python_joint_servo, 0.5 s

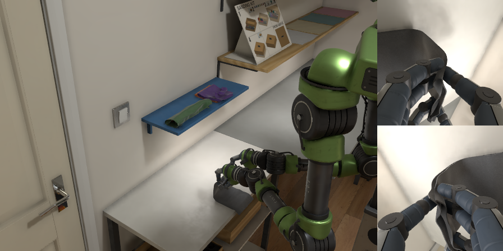R joints -33 -16 104 -73 -38 -92, 508 -71 106, 63 7 -78, -77 19 -61, 0, tips 0 -9 146, 12 5 148, -12 5 148. L joints -33 -16 103 -69 -27 -93, 504 22 107, 60 -24 -76, 79 9 60, 0, tips 0 8 147, 12 -4 148, -12 -5 148. Torso joints 715. Camera -189 1071 1093, 55 -67 -50, -76 -64 1
right.servo_j([-0.570, -0.275, 1.814, -1.275, -0.660, -1.610])
right.gripper.move(0.000)
right.move_thumb(0.000, -0.009, 0.146)
right.move_index(0.012, 0.005, 0.148)
right.move_middle(-0.012, 0.005, 0.148)
left.servo_j([-0.576, -0.271, 1.803, -1.207, -0.466, -1.631])
left.gripper.move(0.000)
left.move_thumb(0.000, 0.008, 0.147)
left.move_index(0.012, -0.004, 0.148)
left.move_middle(-0.012, -0.005, 0.148)
torso.move(0.715)

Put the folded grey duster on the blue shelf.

right.servo_j([-0.628, -0.330, 1.782, -1.375, -0.697, -1.467])
right.move_thumb(0.000, 0.005, 0.140)
right.move_index(0.012, -0.006, 0.143)
right.move_middle(-0.012, -0.007, 0.143)
left.servo_j([-0.644, -0.319, 1.769, -1.356, -0.507, -1.449])
left.gripper.move(0.001)
left.move_thumb(0.000, -0.007, 0.140)
left.move_index(0.012, 0.009, 0.143)
left.move_middle(-0.012, 0.006, 0.143)
